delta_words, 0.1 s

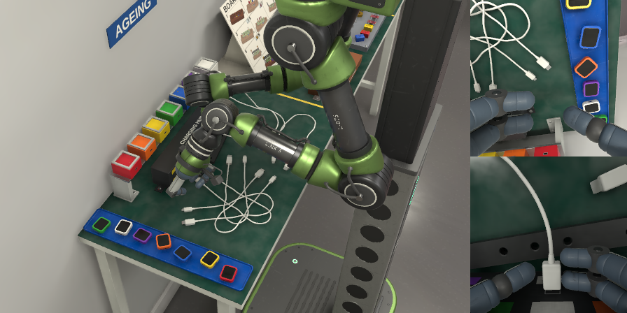R -61 1260 1312, 7 100 1, -39 3 -92, 22, tips 0 -21 130, 12 18 130, -12 18 130. L -116 1119 967, -14 98 14, -69 0 -73, 25, tips 0 22 130, 12 -21 131, -12 -21 131. Base. Camera 1292, 0 72 69, 100 0 0

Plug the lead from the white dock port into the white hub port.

R right 1 cw 2 tipright 1 close 1t500501500i500500500m500500500 L right 0 tipaway 0 open 1t500500500i500500500m500500500 B500500500
